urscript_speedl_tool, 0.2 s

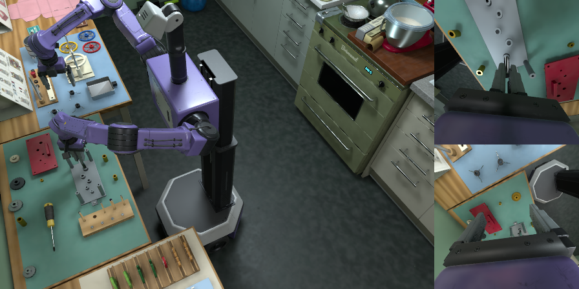R -650 1048 1127, 0 100 0, 98 0 20, 94. L -557 1212 866, 1 100 0, -100 1 6, 12. Base. Camera 1309, 1 79 61, 100 -1 0

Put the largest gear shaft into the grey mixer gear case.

speedl(in_tool([0.000, 0.000, 0.000, 0.00, 0.00, 0.00]), a=5) # right
rq_move(0) # right
speedl(in_tool([0.000, -0.002, 0.012, 0.00, 0.00, 0.00]), a=5) # left
rq_move(255) # left
set_base([0.000, 0.000, 0.00])
